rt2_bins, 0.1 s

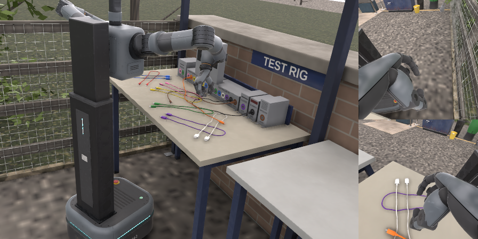R 278 -440 990, 4 -47 -88, -97 18 -14, 18, tips 17 22 108, 26 70 109, 6 44 75, -13 40 67. L 282 438 989, 4 47 -88, 97 19 15, 19, tips 17 -22 108, 26 -70 109, 6 -44 75, -13 -40 67. Base. Camera -1080 -1298 1568, 73 55 -41, 63 -78 7

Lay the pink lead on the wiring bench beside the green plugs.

0 128 128 128 128 128 128 206 128 128 128 128 128 128 128 128 128 128 128 128 128 128 128 128 128 128 205 128 128 128 128 128 128 128 128 128 128 128 128 128 128 124
